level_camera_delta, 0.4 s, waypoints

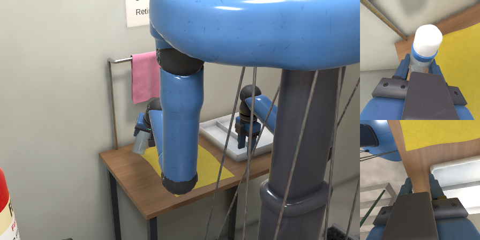R 250 806 1311, 0 100 0, -49 0 87, 46. L -141 761 1344, -30 76 57, 94 34 4, 50. Base. Camera 1693, 0 46 89, 100 0 0

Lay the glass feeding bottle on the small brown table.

R500500500 L545500494460527515490
